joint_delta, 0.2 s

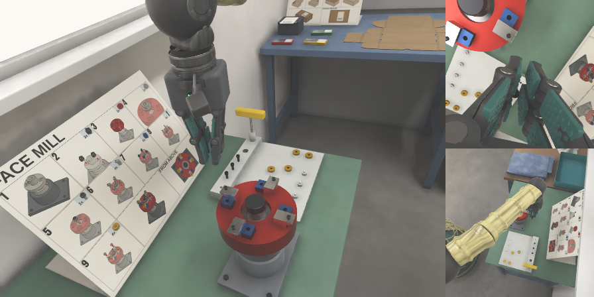R joints 117 12 64 78 -59 -78 -38, 826 77 226, 1 -1 -100, 100 7 1, 8. Torso joints 568. Base. Camera 658 434 522, 30 -73 -61, -95 -28 -14

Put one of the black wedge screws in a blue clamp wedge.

R517462502493525500616492 B500500500
